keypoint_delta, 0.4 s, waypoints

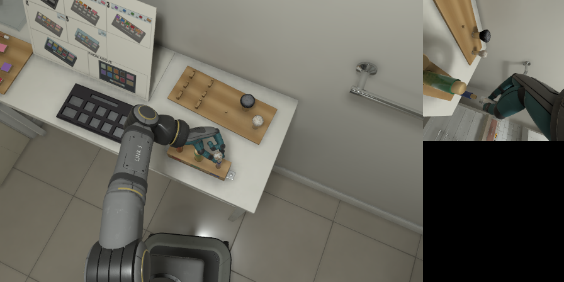R 18 796 202, 47 65 -59, 81 -4 59, 3, tips 13 28 104, 13 48 106, 5 38 53. Camera 947, 0 96 29, 100 0 0

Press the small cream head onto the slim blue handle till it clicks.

R500506502504496498497497493t503529486i507469482m500500500
